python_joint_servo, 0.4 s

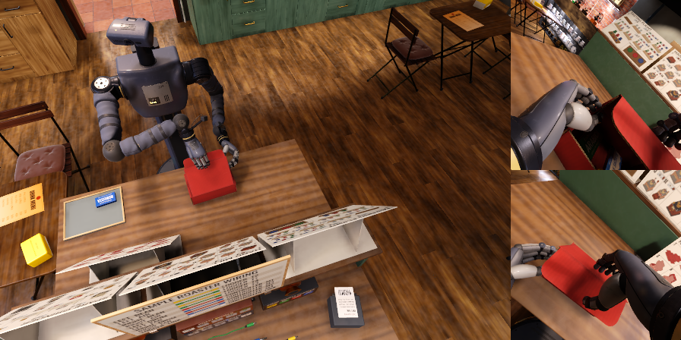R joints 77 5 -85 107 47 -91 89, 431 129 195, -11 9 -99, 97 21 -9, 63, tips 15 8 124, 21 86 125, 4 86 125, -12 86 121, -27 88 110. L joints -32 16 -3 126 -49 -19 146, 441 241 120, 83 -53 -17, -53 -85 1, 8, tips 15 -37 123, 21 -60 125, 4 -60 126, -13 -60 122, -27 -65 109. Torso joints 729. Base. Camera 1353 107 1382, -54 17 -82, 31 95 -1
right.servo_j([1.349, 0.081, -1.478, 1.867, 0.824, -1.587, 1.548])
right.gripper.move(0.063)
right.move_thumb(0.015, 0.008, 0.124)
right.move_index(0.021, 0.086, 0.125)
right.move_middle(0.004, 0.086, 0.125)
right.move_ring(-0.012, 0.086, 0.121)
right.move_little(-0.027, 0.088, 0.110)
left.servo_j([-0.566, 0.276, -0.054, 2.193, -0.847, -0.334, 2.540])
left.gripper.move(0.008)
left.move_thumb(0.015, -0.037, 0.123)
left.move_index(0.021, -0.060, 0.125)
left.move_middle(0.004, -0.060, 0.126)
left.move_ring(-0.013, -0.060, 0.122)
left.move_little(-0.027, -0.065, 0.109)
torso.move(0.729)
base.move(0.000, 0.000, 0.000)

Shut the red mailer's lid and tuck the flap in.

right.servo_j([1.321, 0.057, -1.597, 1.907, 0.607, -1.589, 1.638])
right.gripper.move(0.064)
right.move_middle(0.004, 0.086, 0.126)
right.move_little(-0.028, 0.090, 0.109)
left.servo_j([-0.567, 0.279, -0.052, 2.191, -0.845, -0.330, 2.542])
left.gripper.move(0.005)
left.move_thumb(0.014, -0.039, 0.123)
left.move_index(0.021, -0.059, 0.124)
left.move_middle(0.004, -0.059, 0.126)
base.move(0.000, 0.000, 0.001)
